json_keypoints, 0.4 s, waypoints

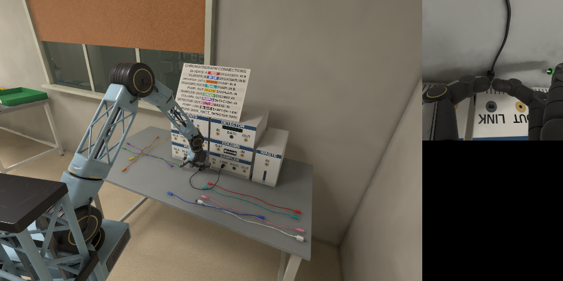R 735 -269 33, 37 -1 -93, 18 98 6, 1, tips 0 -16 157, 30 114 166, 0 9 157, -30 113 166. Base. Camera -340 -492 774, 88 13 -45, 16 -99 4
{"arm": {"points": [690.8, -267.4, 144.5, 733.3, -279.7, 32.5, 737.1, -258.8, 33.6], "thumb": [0.0, -15.8, 157.5], "index": [30.3, 114.0, 166.1], "middle": [0.0, 8.8, 156.7], "ring": [-30.3, 113.0, 165.8]}, "base": [0.0, 0.0, 0.000]}

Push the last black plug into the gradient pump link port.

{"arm": {"points": [691.4, -266.9, 112.7, 733.1, -286.3, 0.0, 741.1, -246.2, 3.5], "thumb": [0.0, -23.6, 157.8], "index": [30.3, 122.5, 158.8], "middle": [0.0, 20.8, 159.6], "ring": [-30.3, 124.2, 156.6]}, "base": [-0.1, 0.0, 0.000]}
